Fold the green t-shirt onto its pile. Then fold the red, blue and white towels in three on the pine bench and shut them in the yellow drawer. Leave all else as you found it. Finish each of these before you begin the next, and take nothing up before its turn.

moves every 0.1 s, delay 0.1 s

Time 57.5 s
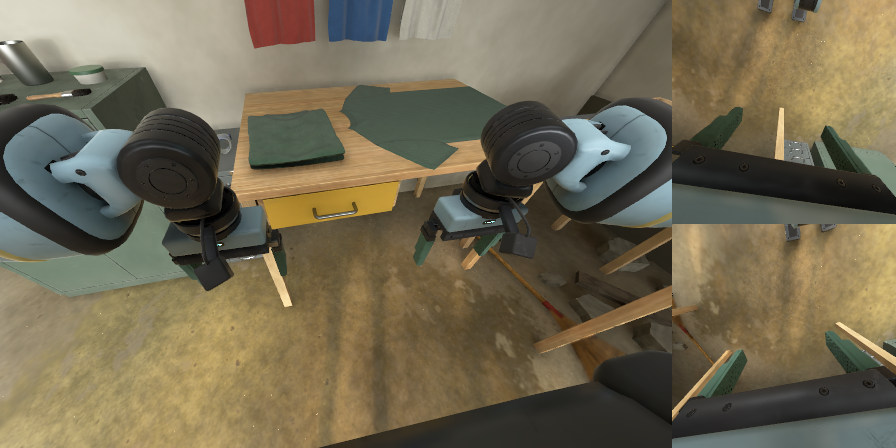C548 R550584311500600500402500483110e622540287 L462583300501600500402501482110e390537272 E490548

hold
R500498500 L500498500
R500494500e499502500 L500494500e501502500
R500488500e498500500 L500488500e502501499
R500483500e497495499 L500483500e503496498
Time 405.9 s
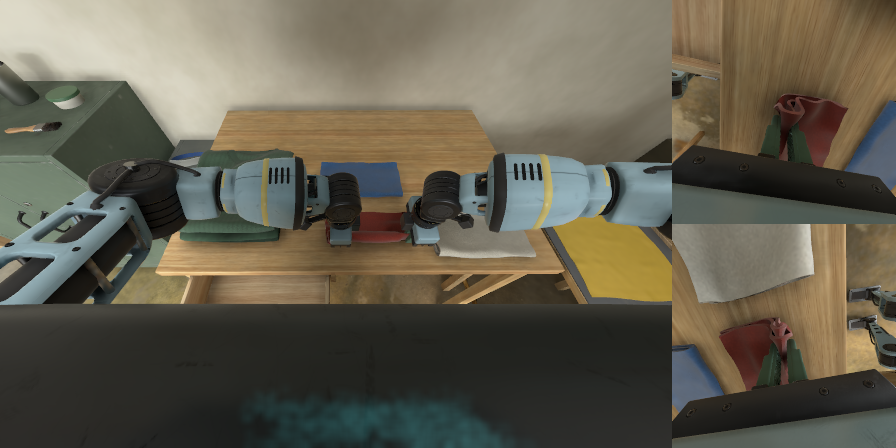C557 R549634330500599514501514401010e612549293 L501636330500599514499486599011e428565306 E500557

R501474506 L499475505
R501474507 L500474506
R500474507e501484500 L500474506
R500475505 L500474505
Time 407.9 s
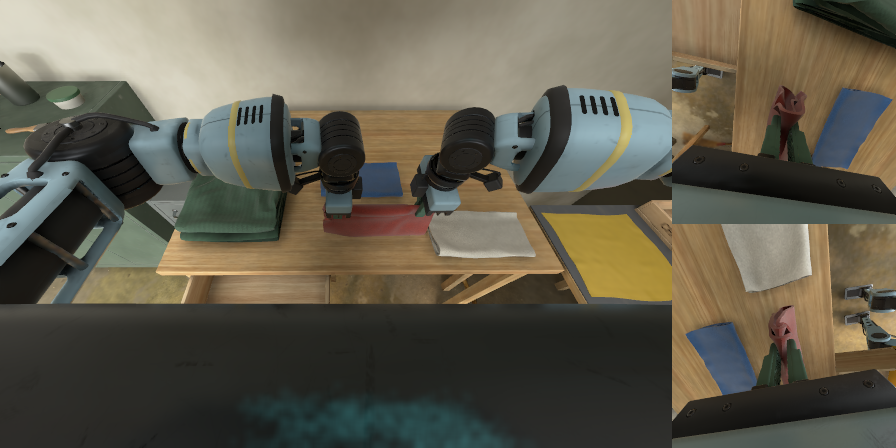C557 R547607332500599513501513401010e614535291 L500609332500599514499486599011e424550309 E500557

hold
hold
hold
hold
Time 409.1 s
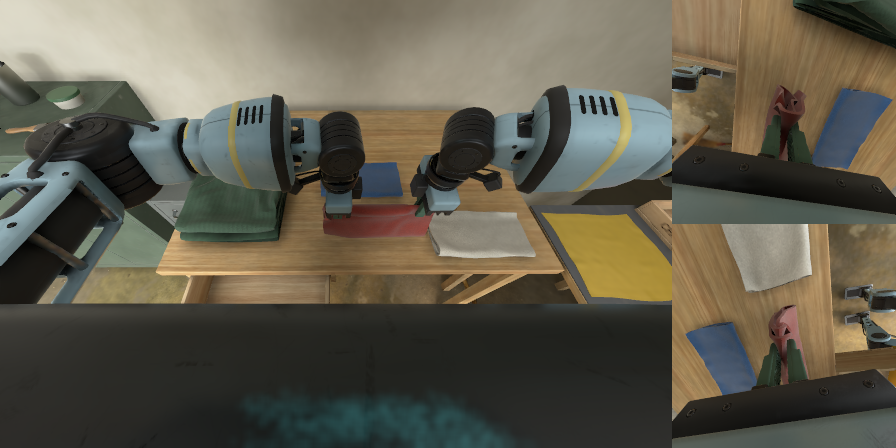C557 R547607332500599513501513401010e614536291 L500609331500599514499486599011e424550309 E500557

hold
hold
hold
hold
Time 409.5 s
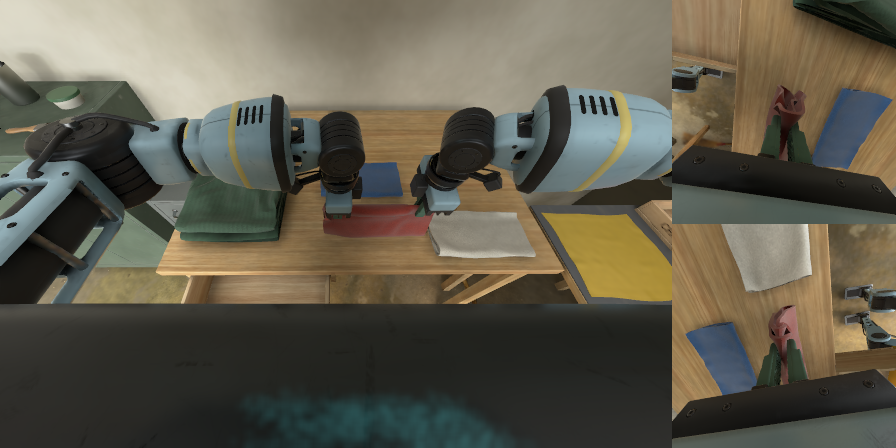C557 R547607332500599513501513401010e614536291 L500609331500599514499486599011e424550309 E500557

hold
R500500498 L500500498
R499500496 L499499496499500501500
R498500493499500500500 L498499493
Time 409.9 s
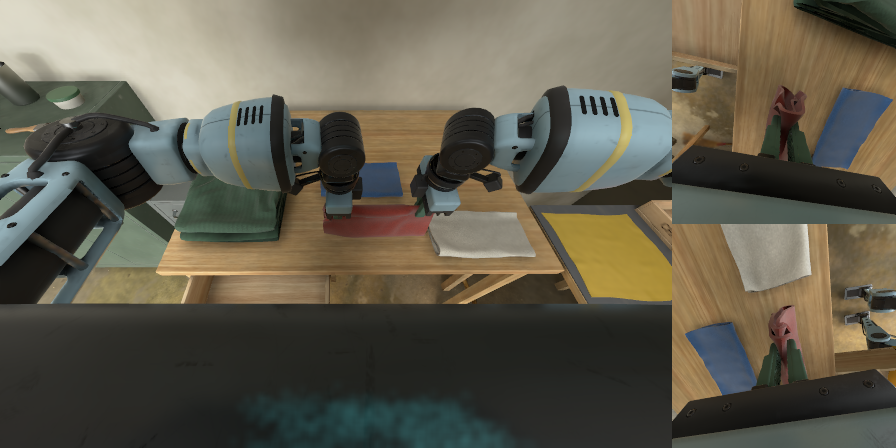C557 R547607331500599513501513401010e614536291 L500609331500599514499486599011e424550309 E500557

R497499489 L497499489498500500500
R496499485498500500500 L495499485
R494499482498500500500 L493498482498500500500
R491500479497501500500e495496503 L490499479497500500500
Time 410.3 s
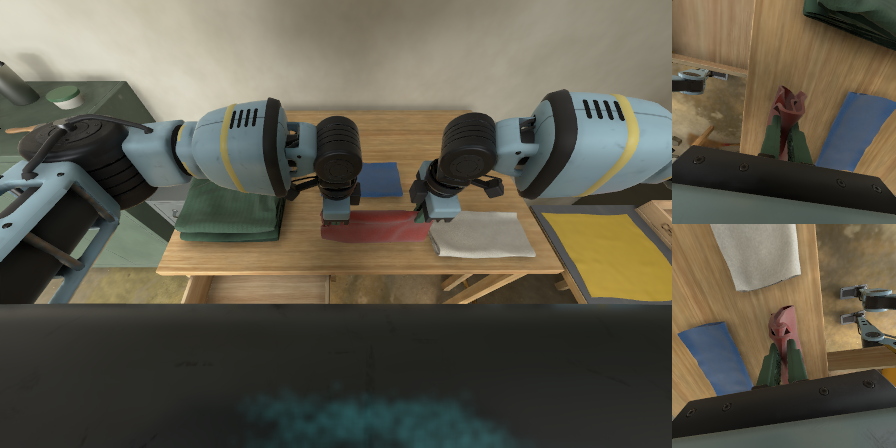C557 R546607326500599512501512401010e615536291 L498609326500599512499488599011e422550309 E500557

R488500477497500500500 L488499477496501500500
R484499476497500500500 L484499476496500500500
R481500475496500500500 L481500475496500500500
R476501475 L476500476496500500500e476499494
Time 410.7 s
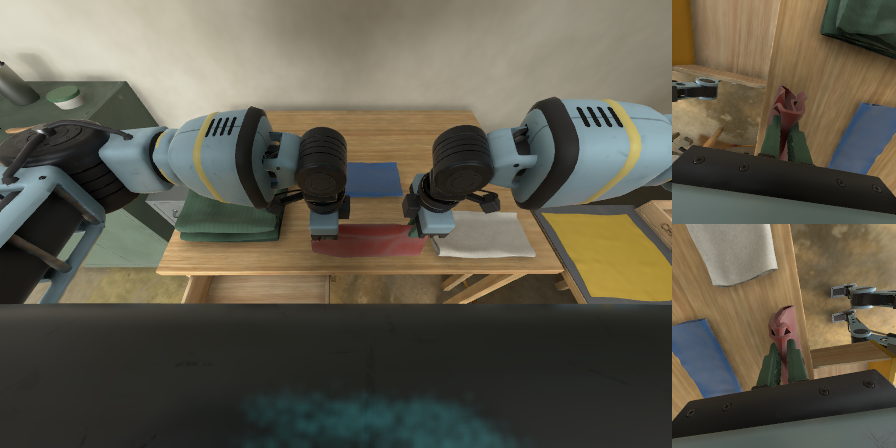C557 R540607316500600508500508400010e613535292 L493608316500600507499493600011e416551307 E500557

R472502476497500500500 L472501477
R469502478497500499500 L468502478497500500500
R466502479497500500500e469500518 L465503478496500501500
R464503481497500500500 L463503481496500501500
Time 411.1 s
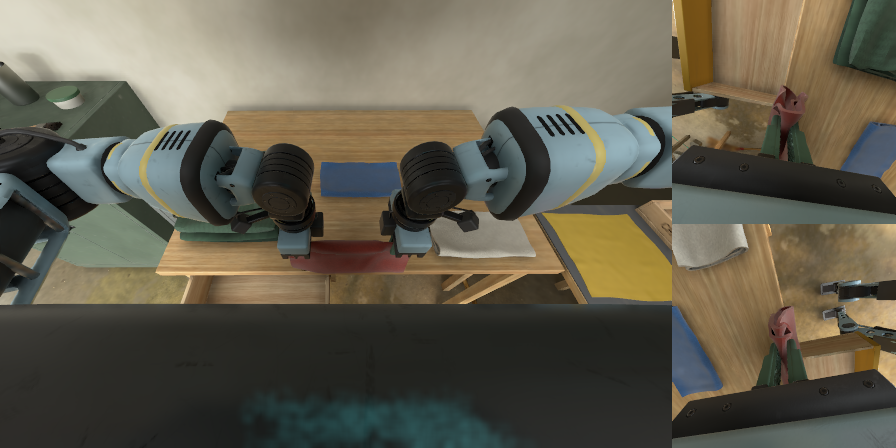C557 R528607306501600504500504400010e604535299 L480609306500600504500496600011e404551304 E500557

R464504483497500500500 L463503483497500500500
R464504485497500500500 L464504485497500500500
R464504488 L464503487
R463505489e461504511 L464504489498500500500
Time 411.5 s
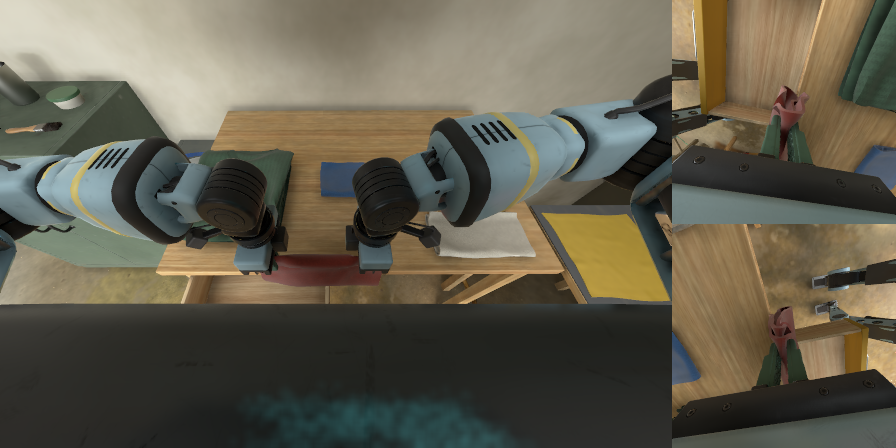C557 R512609299501600500500500400010e588537306 L464610299500600500500500600011e389552295 E500557

R462506490499500500500e460504509 L463505490
R462507492e461506507 L462506491
R462508493e463508505 L463507492499500500500
R464509494499500501500e464509502 L465509494498500500500
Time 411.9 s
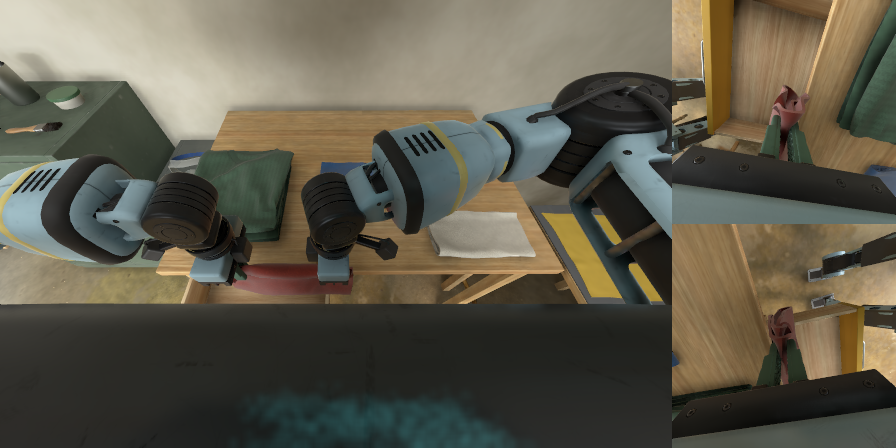C557 R496612295501600499500499400010e571539310 L448613295500600499500501600011e374551282 E500557

R466510496 L467511496
R467515498 L467515498
R467520498 L467520498
R471525499 L471524499
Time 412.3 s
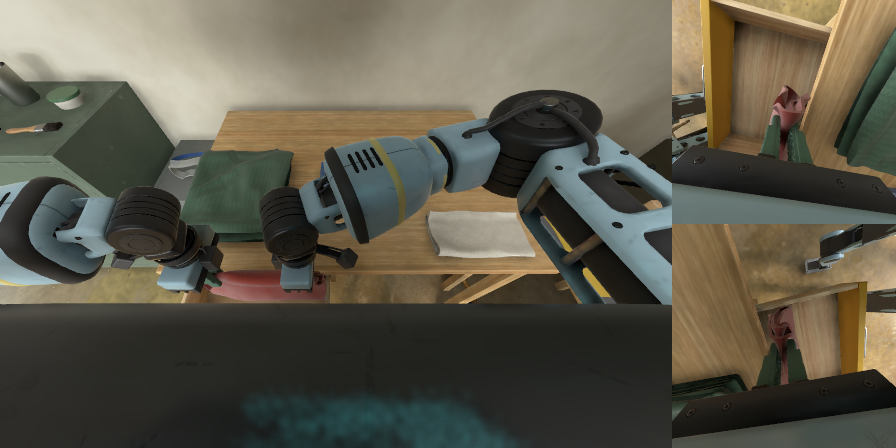C557 R481617294501600499500499400010e556544310 L433619294500600498500502600011e363551268 E500557

R477528499 L478527499
R488529500 L488529500
R496529500e492515497 L495529500
R500529500 L500528501e504508506
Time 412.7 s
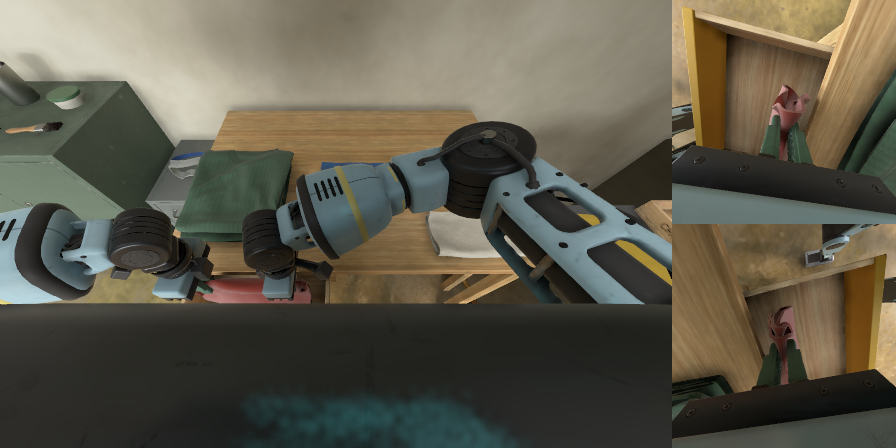C557 R473629294501600499500499400010e545552308 L425631293500600498500502600011e360553260 E500557

R501527500 L500527501e504507507
R500523501500499500500 L500523501
R500521501 L500521500
R500517501 L500517501
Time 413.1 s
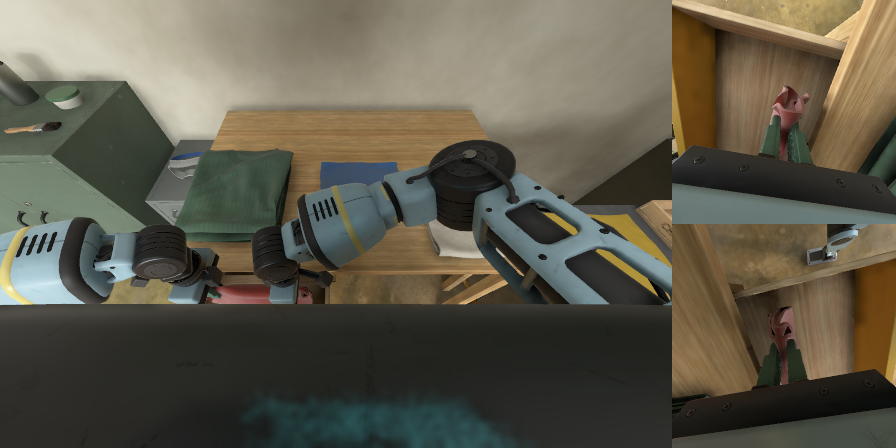C557 R473640294501600499500499400010e544558306 L425641293500600498500502600011e361556262 E500557

R501514500 L500514500
R500509500 L500509500
R500506500 L499505500
R500503500499500500500 L500503500499499500500
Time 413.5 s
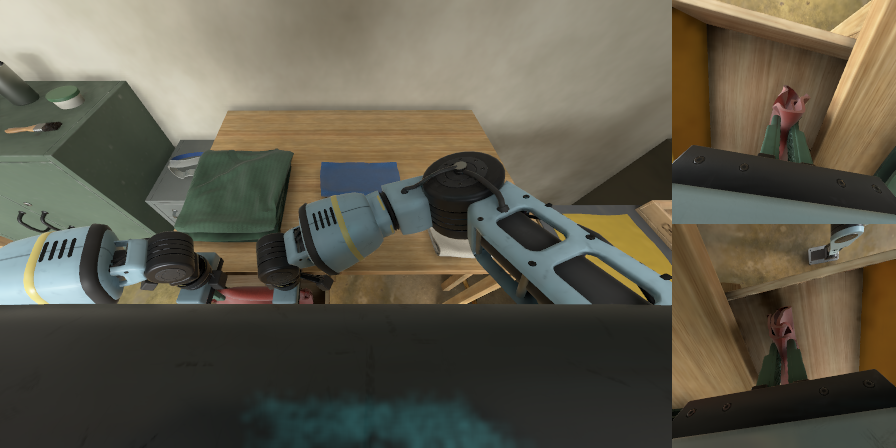C557 R473646294501600499501499400010e543562305 L425647294500600498500502600011e362559263 E500557

hold
hold
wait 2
R501501502 L500501501
R501502504 L500502503
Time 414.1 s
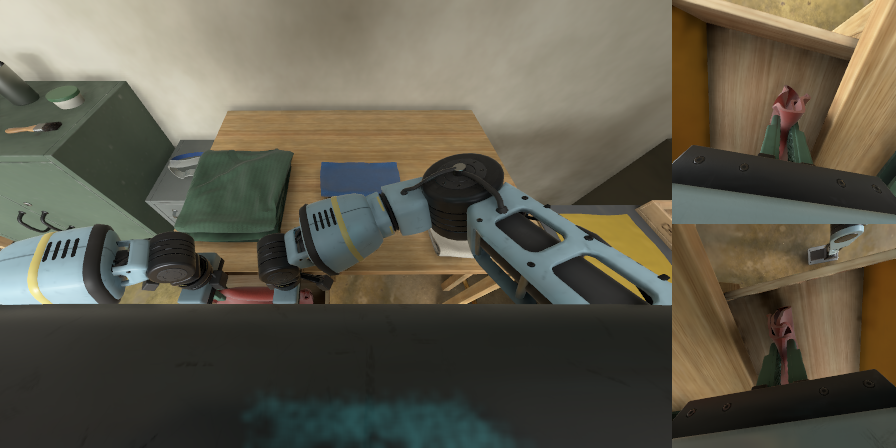C557 R473646294500600498500498400010e543562305 L425647294500600498499502600011e363559263 E500557

R501504506499500500500 L501505506499500500500
R501506507498500500500 L502507508
R500510505 L501511506498500499500
R500513502498499500500 L500515502
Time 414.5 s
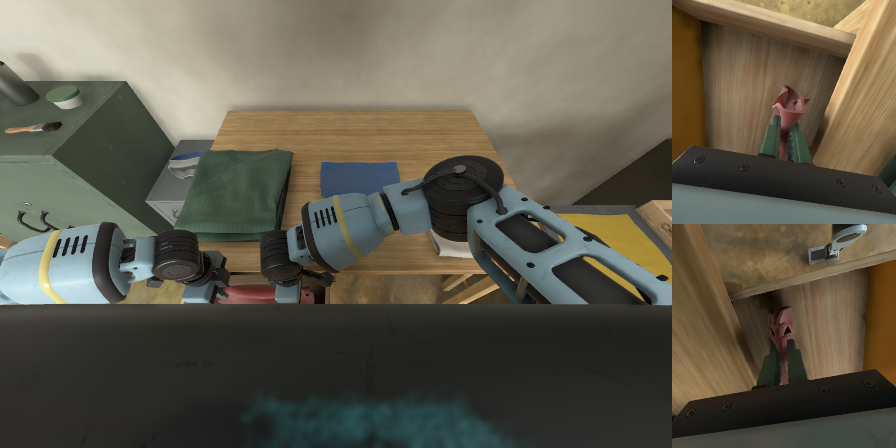C557 R473648296501600497500497400010e543564305 L426649296500600497500503600011e364561265 E500557

R500517496498499500500 L500518496498500500500
R500519491 L500519491
R500520488498500501500e496510495 L500520489498500500500
R500519487e496510494 L500520487
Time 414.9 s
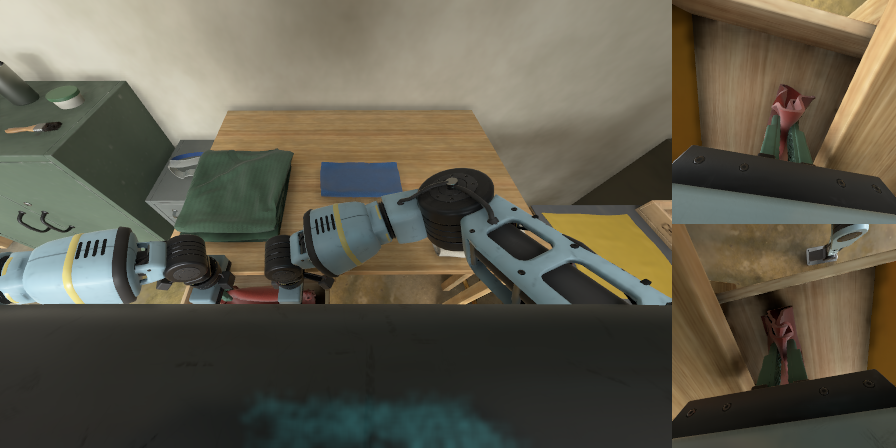C557 R473655295501600495501495400010e543568303 L426656295500600495499505600011e365564266 E500557

R500518486498500500500e497512494 L500519486498500500500
R500518483497500500500 L500518484497500500500
R500517483 L500517483
R500515482498500500500 L500515483498500500500
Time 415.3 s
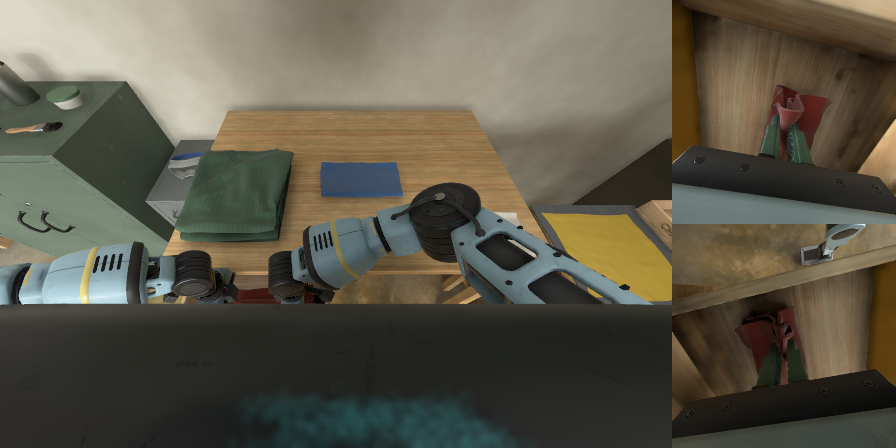C557 R473663289500600492501492400010e541574301 L426665289500600492500508600011e367568266 E500557

R500514480498500500500 L500514481
R500513480 L500512480
R500510480498500500500e499513493 L499510480499500500500
R500508482e502516491 L499508482498500500500
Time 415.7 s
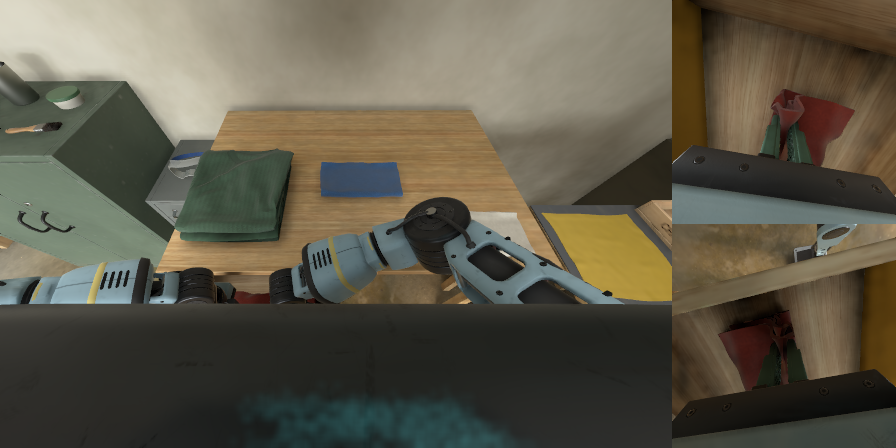C557 R473669281500600490500490400010e540579298 L426671281500600491500509600011e367571263 E500557

R500506486e503513493 L500506486
R500504490 L500505489
R500503493 L500504492
R500502495 L499503495
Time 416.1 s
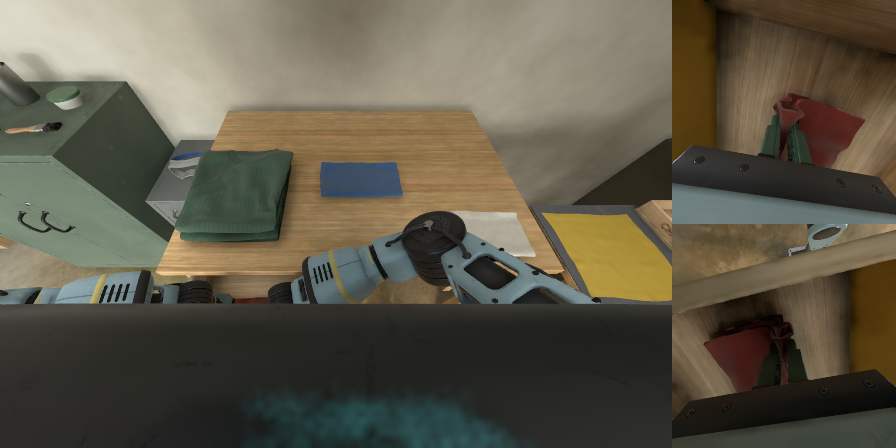C557 R473672275500599490500490401010e540584295 L426674275501599490500510599011e366572262 E500557

L499503497
hold
hold
hold
R501498498 L499500497
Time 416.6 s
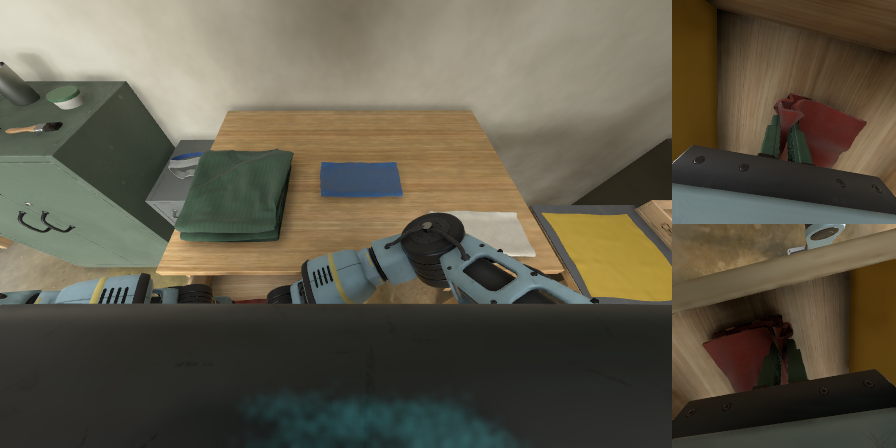C557 R473672274500599490500490401010e540584295 L426674274501599490500510599011e366573261 E500557

R501495496 L498498495
R500496495499499500500 L498498493e499497500
R500498494 L499499492
R500499492 L500500492
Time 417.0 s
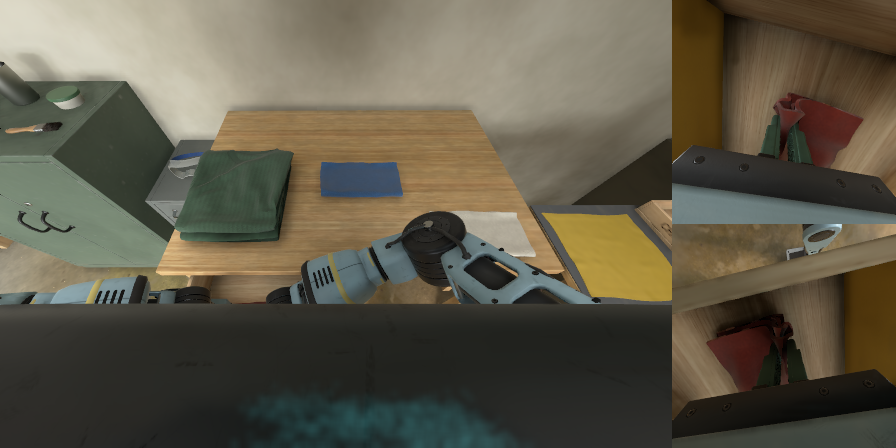C557 R473671272500599489501489401010e540583295 L426673272501599489500511599011e366572261 E500557

R500499491500500500535 L500501491500499500534
R500500493 L500500493
R500500496 L500500496
hold
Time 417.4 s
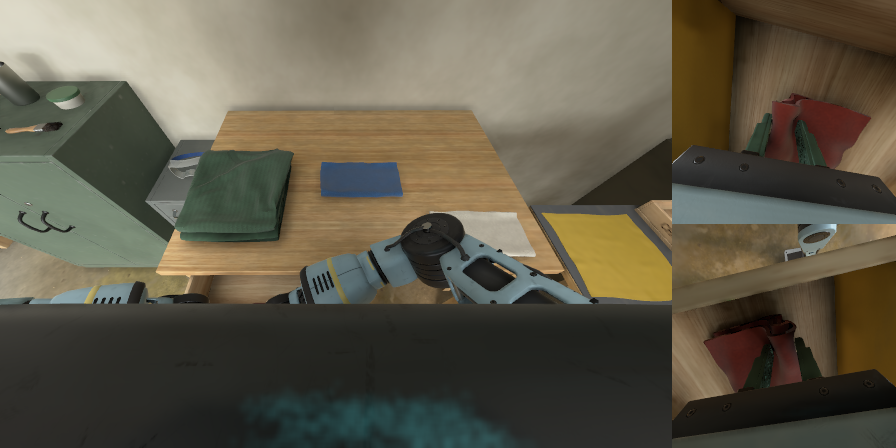C557 R473671269500599490501490401038e540584295 L426673269501599490499510599040e365572259 E500557

R500499499 L500499499
R500499499
R500498499 L499498499
R500497499 L499498499
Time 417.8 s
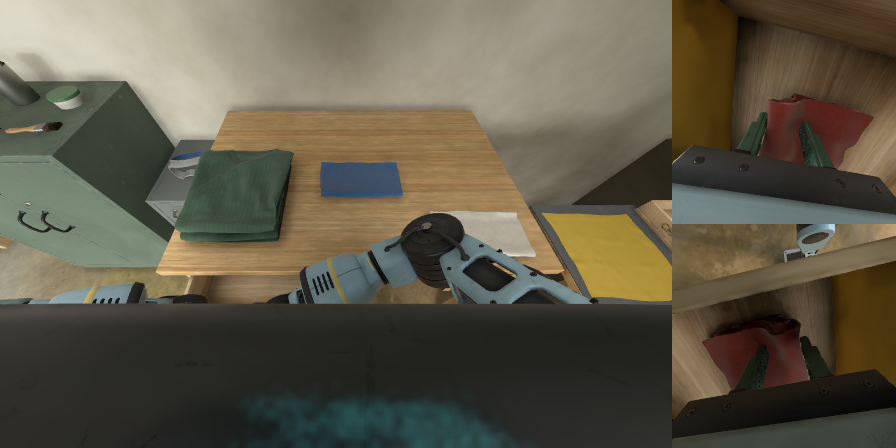C557 R473670269500599489501489401045e540584295 L426673268501599489499511599045e365572259 E500557

R500496500 L500496499
R500495501 L501494500
R500493502501500500500 L501492502501500500500
R500490503 L500490503
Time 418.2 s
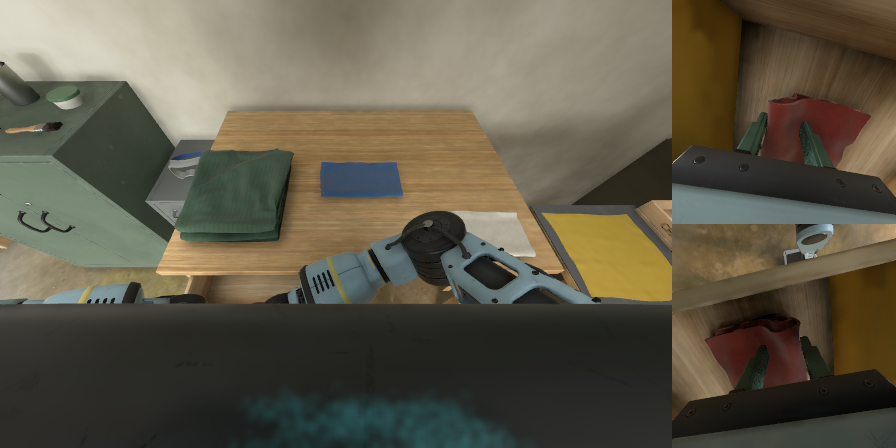C557 R473668269500599489501489401045e540583295 L426670268501599490499510599045e364571258 E500557

R500487504501500500500 L500488504
R501485505 L500485505501500500500
R501483506501500500500 L501483506
R500480507 L501480507
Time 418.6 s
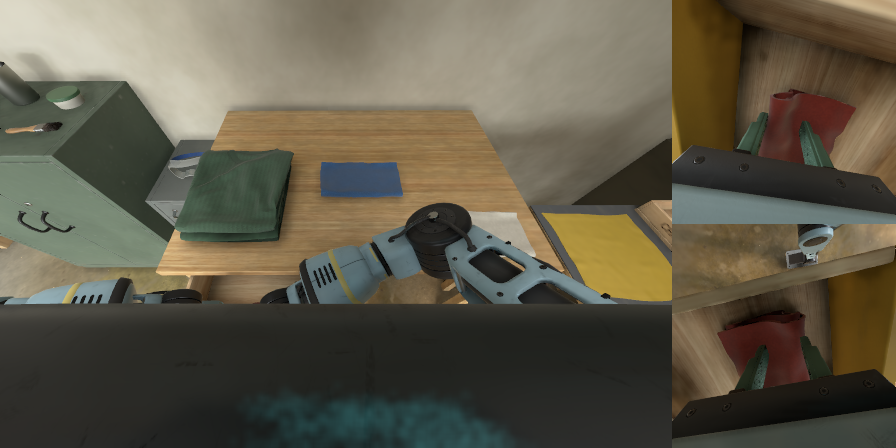C557 R474662271500600491501491400045e541580297 L425665270501600491499509600045e363568257 E500557

R500478508501500500500e501484508 L500478508501501500500
R500477509 L500477509
R500478509 L501478509501500500500
R500487506 L500486505
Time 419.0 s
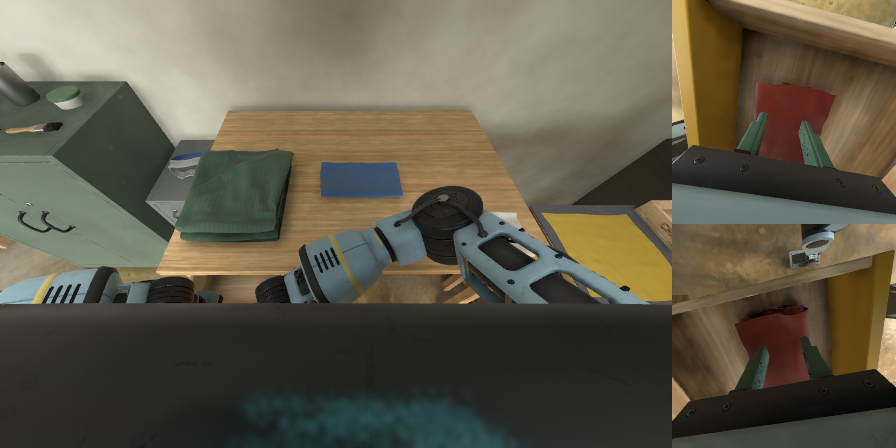C557 R474653274500600492501492400045e542574301 L426655274501600493500507600045e361564257 E500557

R500495502
hold
R500500500
hold
R501498501 L501498501
R501495502 L501495503
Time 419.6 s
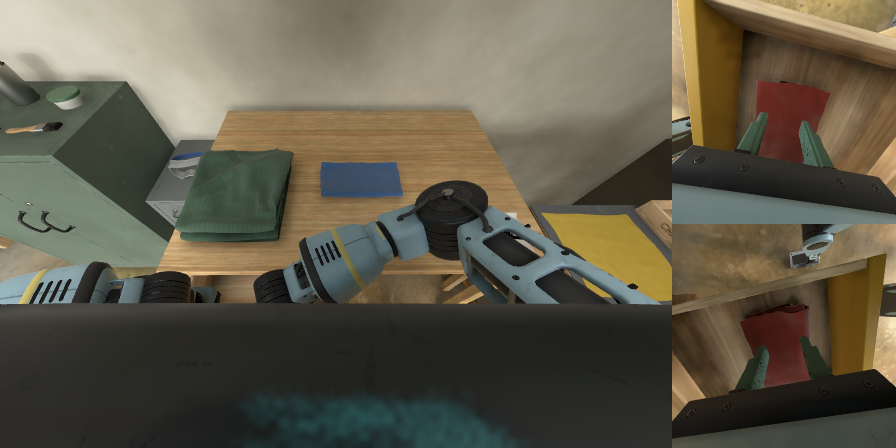C557 R474651275500600492501492400045e543572302 L426653275500600493499507600045e360562256 E500557

R502489504 L502489505
R503484506501501499500 L504483506
R505478509 L506478509
R507474512 L508474512e502491510
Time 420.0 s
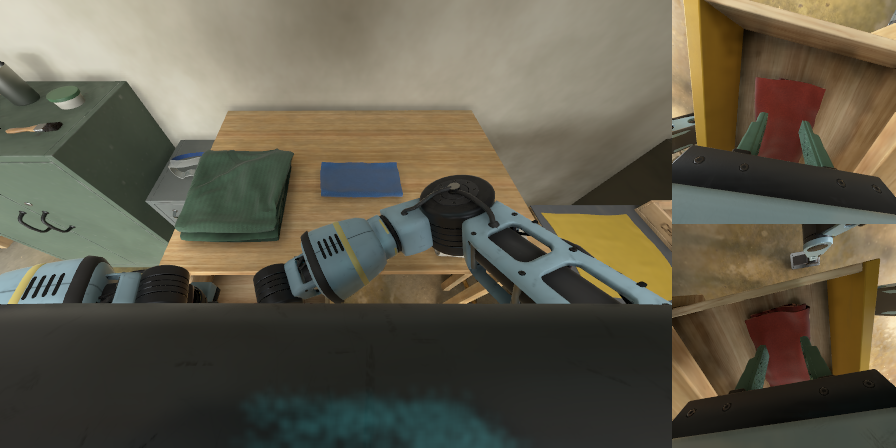C557 R474646277500600493501493400045e544570303 L427648276501600493499507600045e360561257 E500557

R511470515 L511470515
R513469517 L514468518
R516472520e520477508 L516471520
R518476521500500500517 L518476521500501501517
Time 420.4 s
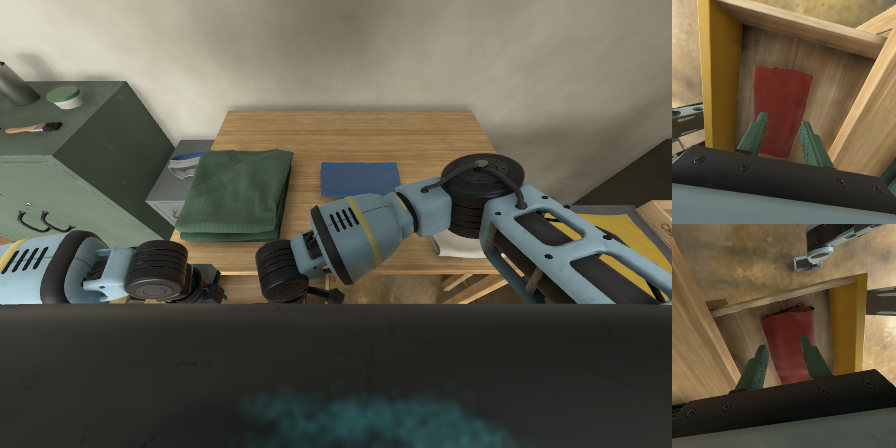C557 R479633283500600493500493400045e550562307 L431636283501600493499507600045e361557262 E500557

R521481522501500500500 L521482523501501501500
R525485524502500499500 L525485524502500500500
R529488525503500499500 L529487525503500500500
R533489526503501500500 L533489526503500500500
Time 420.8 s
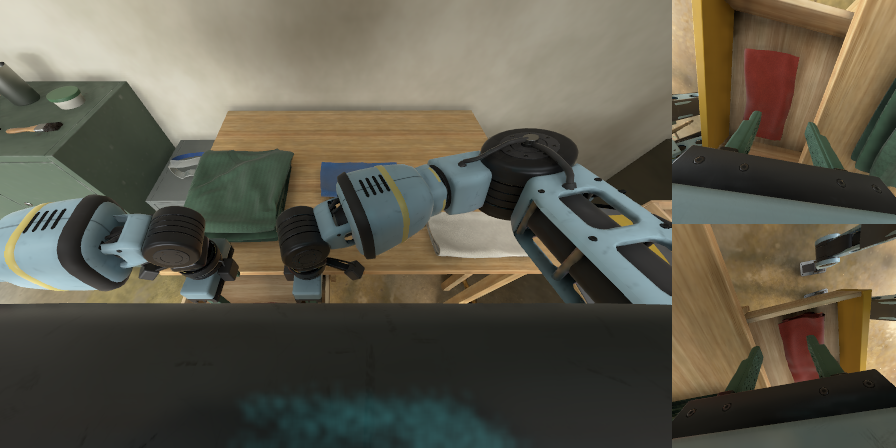C557 R488625293501600495501495400062e561554309 L440627293500600495500505600062e368557273 E500557

R536490527503500500500 L536491527503500500500e531500535
R538491528503500500500 L537492527503500500500
R538492528503500500500 L537493529503500500500
R537494529503500500500 L536494529503500500500
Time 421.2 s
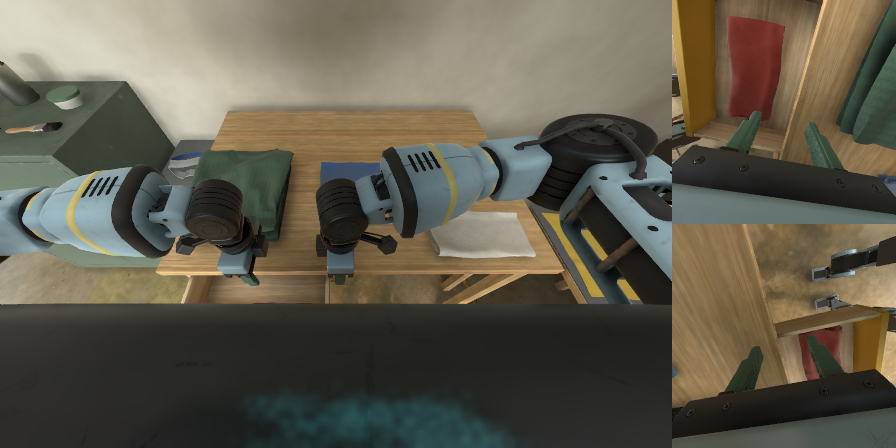C557 R503620304500600500500500400062e577549308 L455623304500600499500501600062e381557288 E500557

R534496530503500499500e530489492 L534496530503500500500
R532498531503500499500 L532498532503500500500
R529499532503500500500 L529500533503500500500
R528501534 L528501534504500500500
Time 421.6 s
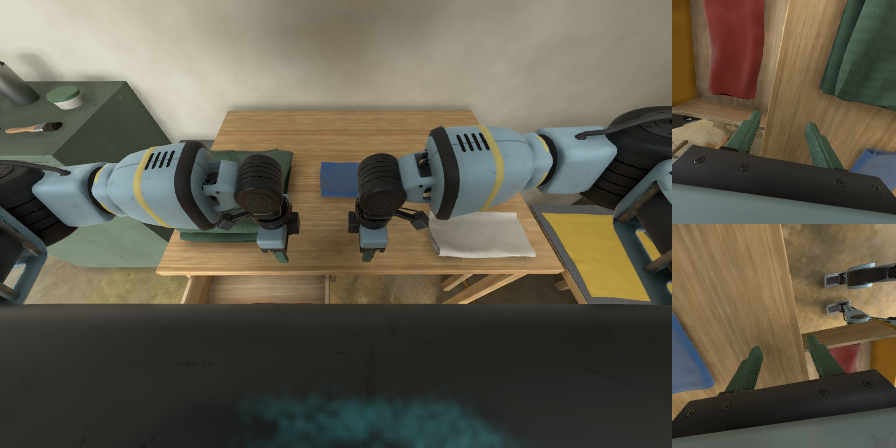C557 R518618317501600504500504400062e591545305 L470621317500600502499498600062e395558298 E500557

R527502536502500500500 L527502536e531498514
R527504537503500499500 L527503537503500499500e532497512
R526504538503500499500 L525504538503500499500
R524505538503500500500 L524505539504500500500
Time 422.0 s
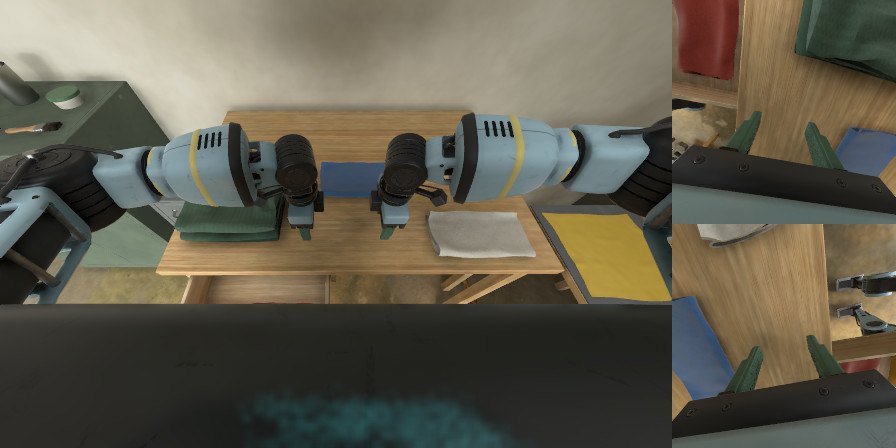C557 R530619332501600507500507400062e598545301 L482622332500600506499494600062e409557304 E500557

R522506539503500500500 L521506539503500500500
R519506540503500500500 L519506540503500499500
R515506539503500500500e493502504 L516506540503500499500
R511506539503500500500e488502506 L512507540503500500500
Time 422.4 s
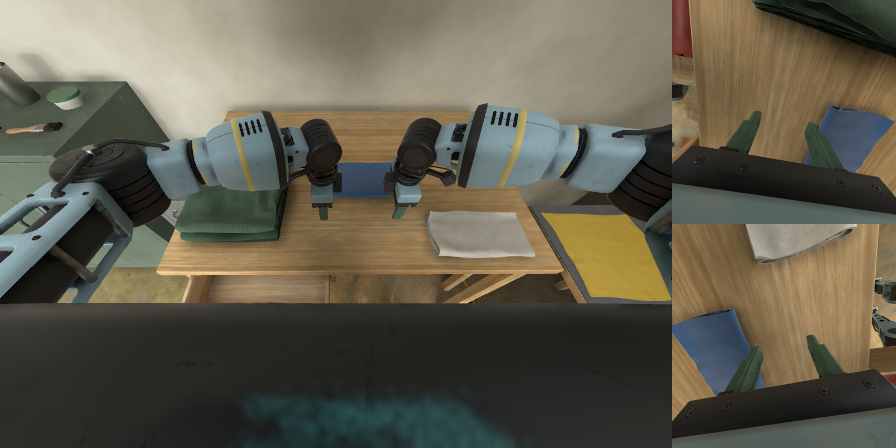C557 R539622349501599511500511401062e599547301 L491624349500600509499491600062e424559307 E500557

R509507538 L510508539503500500500
R508509536 L509508538
R507510532501500500500 L507510534
R504508528502500500500 L505509529502500499500
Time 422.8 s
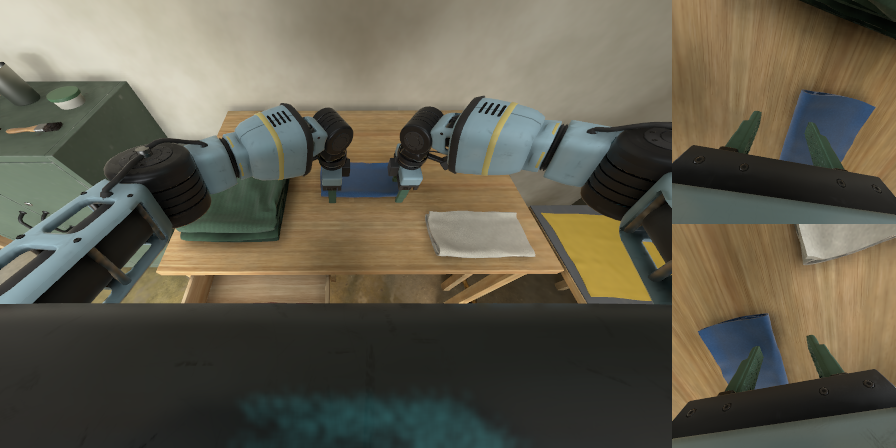C557 R544625365500599513500513401062e593549304 L496628365500599512499488599062e439560308 E500557

R502507522 L503508523
R501506517 L501505519
R501504512 L501503513
R501502507 L500502508
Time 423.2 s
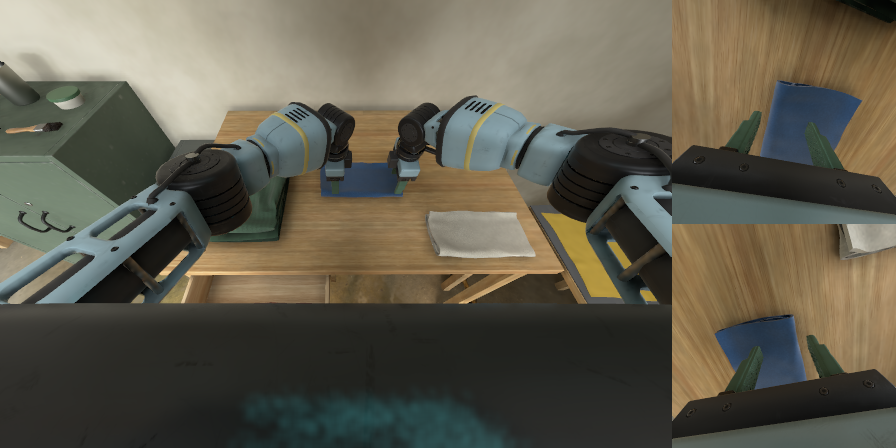C557 R545628375500599514500514401062e586553306 L498631375501599512499488599062e456560305 E500557

R500501503 L500502504
L500501502501500500500
hold
hold
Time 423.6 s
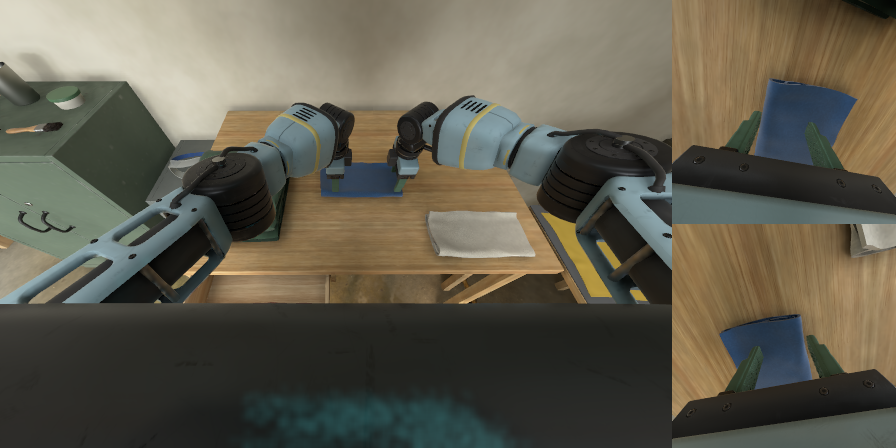C557 R545629377500599514500514401062e584554306 L498632377500599513499487599062e463560303 E500557

R499504500 L499503500501500500500
R499508500 L497507499502500499500
R497512500501500499500 L495511498502500497500
R497514501 L495512498502501497500
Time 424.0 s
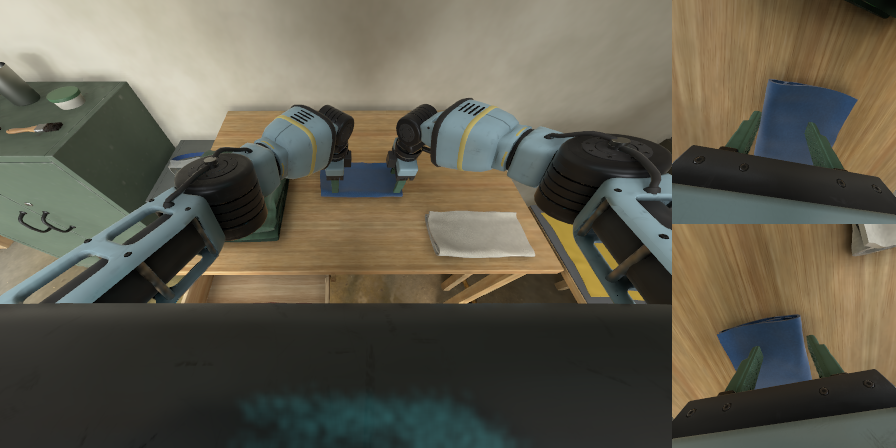C557 R545631377500599514500514401062e583555306 L497633377501599515499485599062e458561304 E500557

R497516500501500500500 L496513498502501497500
R498515499 L496512498503501497500
R498512500e496503501 L496511498502500497500
R498510500e496502501 L497508498501500497500e486503502
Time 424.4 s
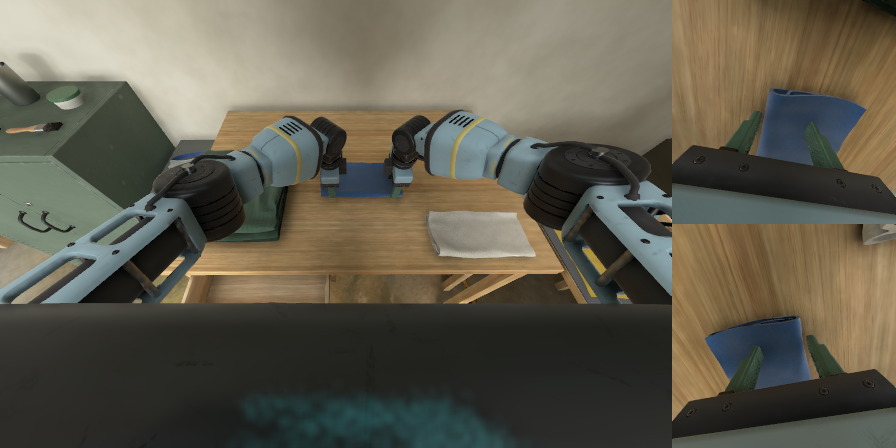C557 R544637377501599515500515401062e581558306 L495638376506598519500481598062e448565305 E500557

L498504499e492499501
R499501500501499500500
hold
R500501500500500500500 L501501500500500500500
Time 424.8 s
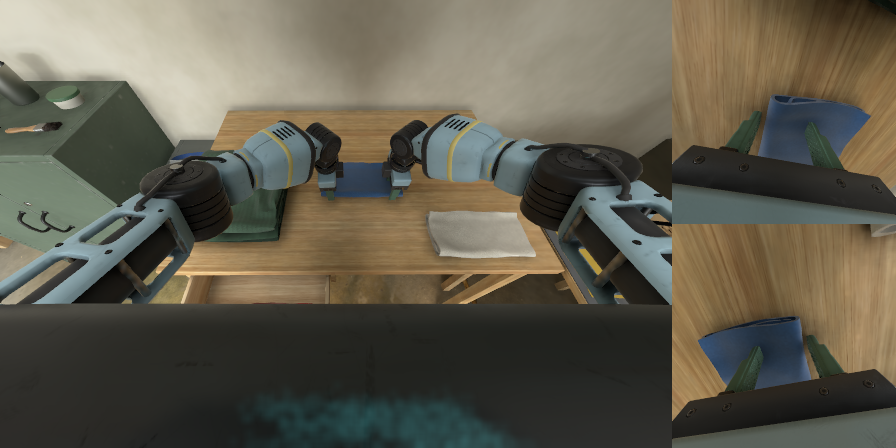C557 R543639377501599516501516401062e580559306 L494640376508598520499480598062e445565306 E500557

hold
L500500500
hold
hold
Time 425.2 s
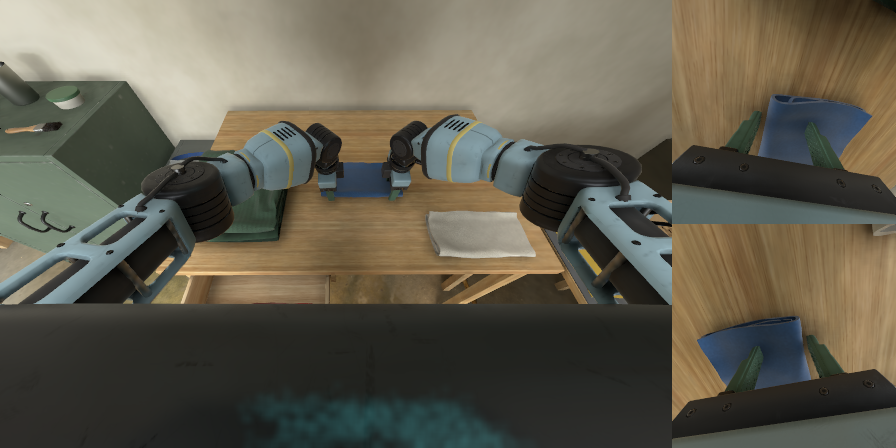C557 R543639377501599516501516401062e580559306 L495640376508598520499480598062e445566306 E500557

R500501500 L500501500
R500502500 L500502501
R500503500 L501503501
R500503500 L501503501
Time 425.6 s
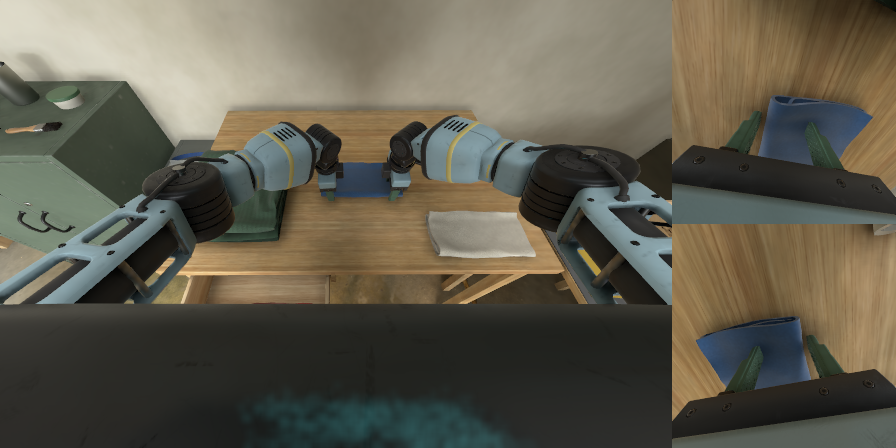C557 R543640377501599516501516401062e580559306 L494641376508598520499480598062e445566306 E500557

R500503500 L500503500
R500503501500500500493 L500502501500500500493
R500502502 L500501502
R500501503500500500493 L500500503500500500493
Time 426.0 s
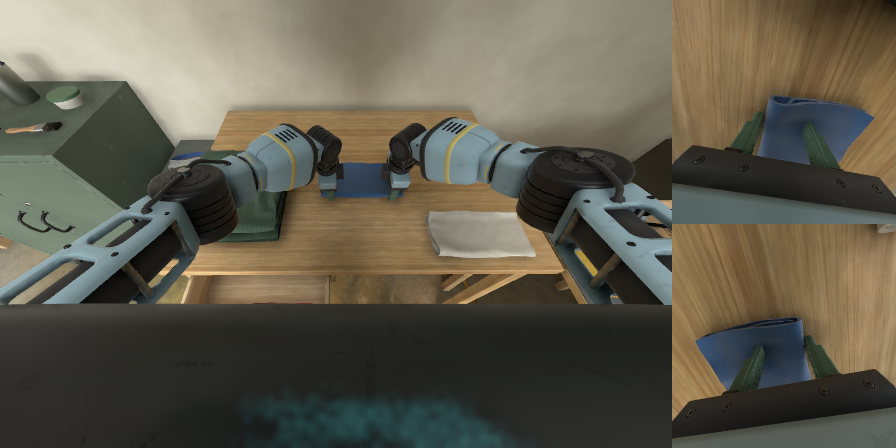C557 R543641377501599516501516401056e579560306 L495642376508598520499480598055e447566305 E500557

R500501504 L500500504
R500501503500500500490 L500501504501500500490
R501501503500500500490 L501502504501500500490
R501501503500500500493 L500503504500500500493
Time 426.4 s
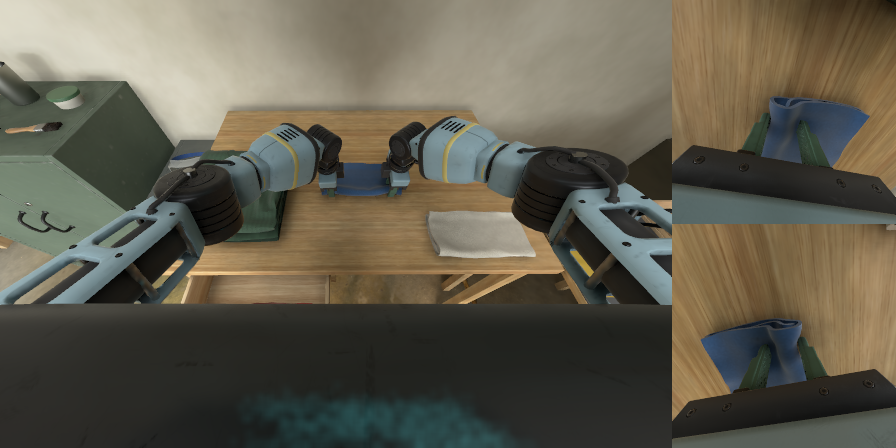C557 R543641379501599516501516401038e578560306 L495642378508598520499479598038e449566305 E500557

R501501504 L500502504
R500502503499500500493 L500502504500500500493
R500502504 L500502504
R500502503500500500492 L500502504500500500492
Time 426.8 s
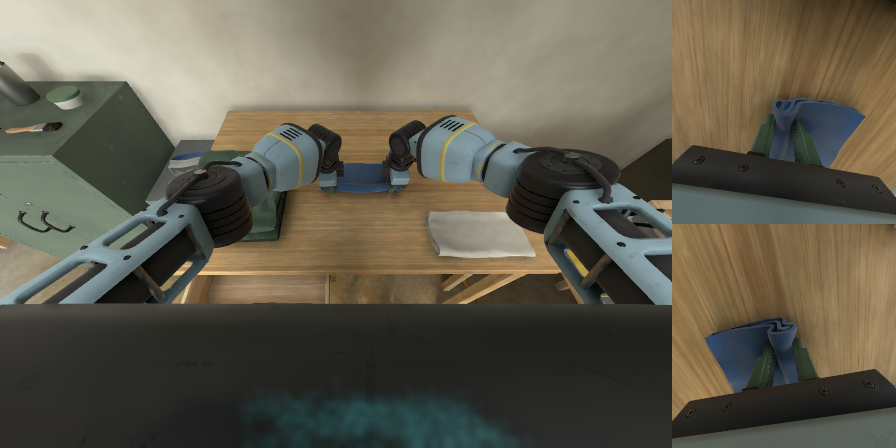C557 R543641380500599516501516401025e576561307 L495643379508598521499479598025e453566304 E500557

R500502503 L500501504
R501502504500500499490 L500502504500500500491
R501502503499500500490 L500502504500500500491
R501503502499500500493 L499503502500500501494
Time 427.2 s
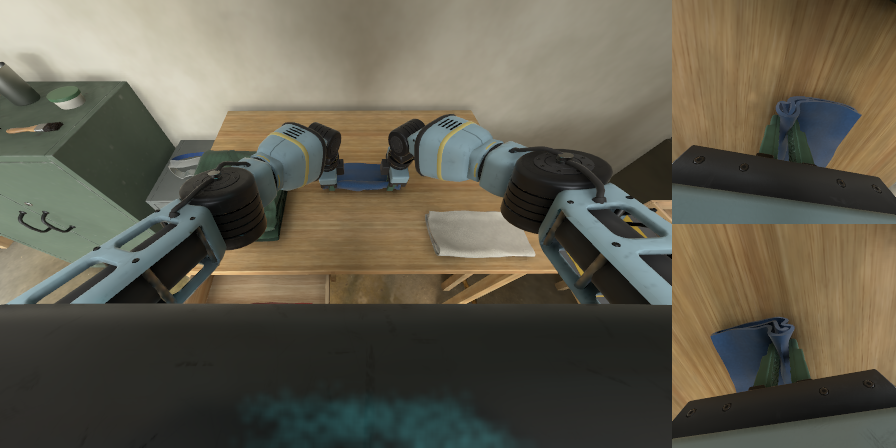C557 R543640382501599517501517401014e574561307 L495642381509597521499479598013e459566303 E500557

R502504501500500500493 L499503501500500501494
R502504500500500499494 L499503500500500500494
R502503500500500499494 L499503500500500500494
R502504500499501500494 L499503500500500500495
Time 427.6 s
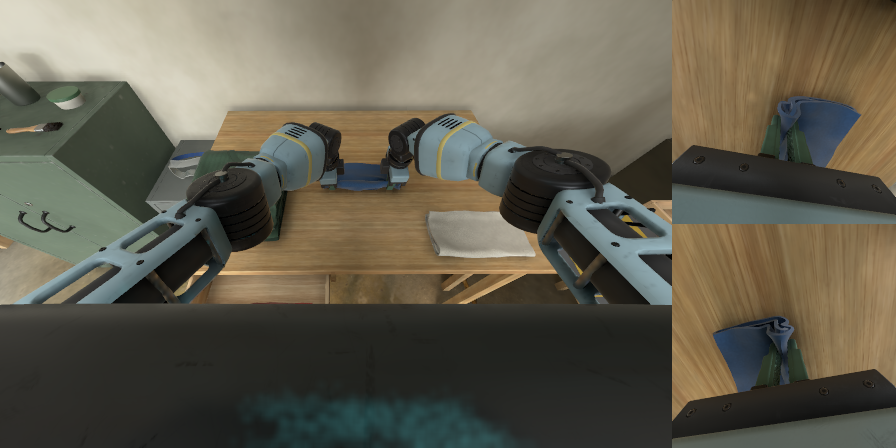C557 R543640382500599517501517401011e574561307 L495642381509597521500479598011e461565302 E500557

R502504500499501500500
hold
hold
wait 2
R502502499 L499501501499499501500
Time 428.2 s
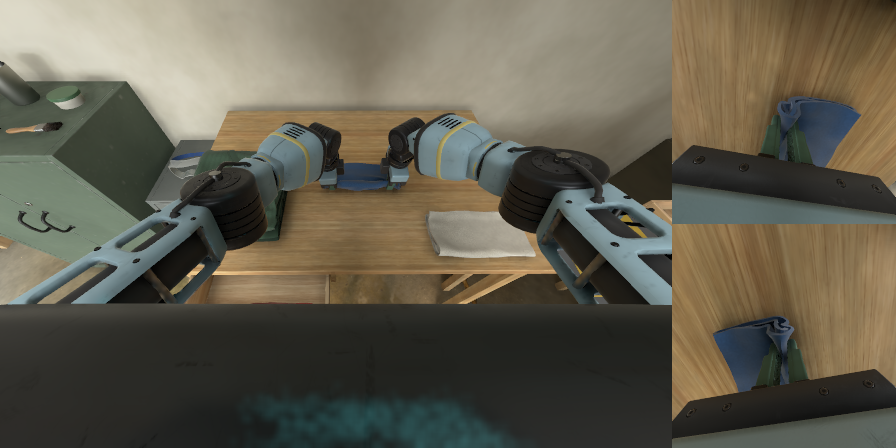C557 R543640382500599516500516401011e573561307 L495642381509597521500479598011e459566303 E500557

R502499499500500499500 L499498501499499502500
R502494499501500500500 L500492500500499503500e497496502
R502488499502500500500 L500486500500499504500e484494507
R501480498503500500500 L499479499500499505500e485490508
